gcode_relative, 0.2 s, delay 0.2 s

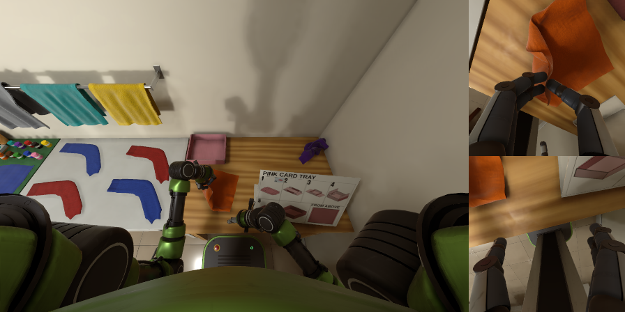R 219 -51 109, 0 0 -100, -17 -99 0, 126, tips 0 -75 146, 12 74 147, -12 74 147. L 410 138 116, 0 0 -100, 50 -86 0, 0, tips 0 8 142, 12 -8 144, -12 -9 145. Base. Head 0 57. Camera 101 0 869, 54 0 -84, 0 -100 0

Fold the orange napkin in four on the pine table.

T2 G91 G1 X-0.4 Y-0.1 Z0.4
